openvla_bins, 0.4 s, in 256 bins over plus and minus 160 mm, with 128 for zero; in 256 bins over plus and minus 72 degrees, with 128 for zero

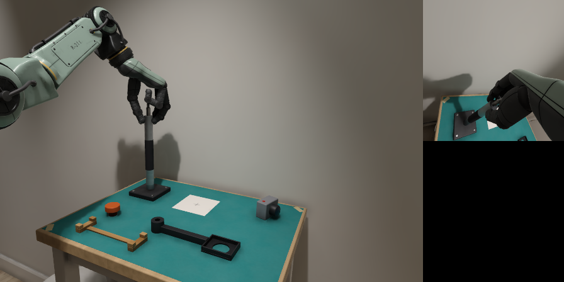R -180 -66 800, -3 97 23, 89 -8 44, 15, tips 19 39 148, 31 73 150, 8 72 149, -14 52 68. Camera 347, 3 -98 -22

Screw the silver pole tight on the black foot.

128 127 128 126 181 140 35 126 118 130 130 134 130 128 132 129 128 128 128
